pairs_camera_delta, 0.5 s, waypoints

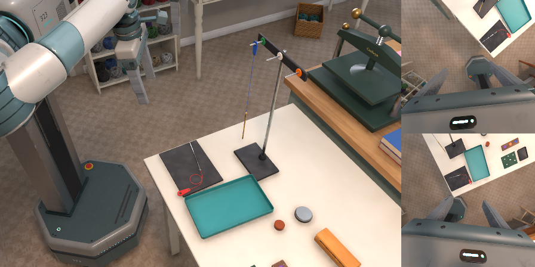R -145 -126 965, 14 66 74, -9 75 -65, 90. L -70 -392 1237, -1 68 73, -17 72 -67, 128. Camera 1124, 1 -68 -73

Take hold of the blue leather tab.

R: position x=+113 y=-69 z=+51 rotation rx=+3.6 ry=+9.0 rz=-22.7 grip=-19 | L: position x=+0 y=+0 z=+0 rotation rx=-0.1 ry=+0.0 rz=+0.0
